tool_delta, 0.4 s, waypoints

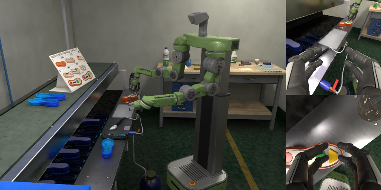R -102 817 2446, -20 96 19, 68 0 74, 20, tips 18 -19 146, 18 17 146, -18 19 146, -18 -20 146. L -63 687 1711, -33 44 84, 93 0 36, 55, tips 19 36 147, 18 -36 147, -18 -36 146, -18 36 147. Base. Camera 869, 0 33 94, 100 1 0

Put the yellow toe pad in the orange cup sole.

R499500504500500498499t500500500i500500500m500498499r500502499 L500500499500500500499i500500500m500501500r500500500 B500500500
